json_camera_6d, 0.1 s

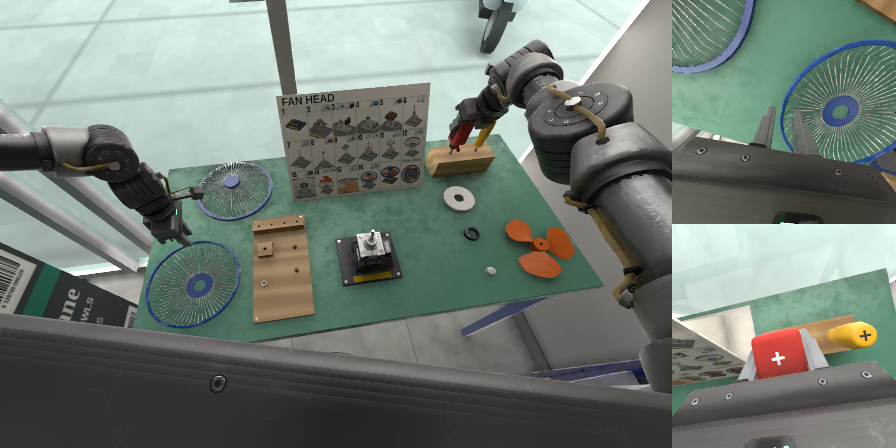R 365 -286 799, -8 8 99, 99 -13 9, 42. L -390 35 716, 0 53 85, 30 81 -50, 24. Camera 695, 0 -53 -85
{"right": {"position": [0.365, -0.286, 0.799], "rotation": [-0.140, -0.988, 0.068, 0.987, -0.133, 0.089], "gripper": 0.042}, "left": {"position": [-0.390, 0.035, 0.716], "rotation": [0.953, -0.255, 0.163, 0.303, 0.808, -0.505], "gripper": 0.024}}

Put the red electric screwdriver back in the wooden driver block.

{"right": {"position": [0.365, -0.286, 0.798], "rotation": [-0.140, -0.988, 0.068, 0.987, -0.134, 0.089], "gripper": 0.070}, "left": {"position": [-0.390, 0.035, 0.716], "rotation": [0.953, -0.256, 0.163, 0.303, 0.809, -0.504], "gripper": 0.024}}
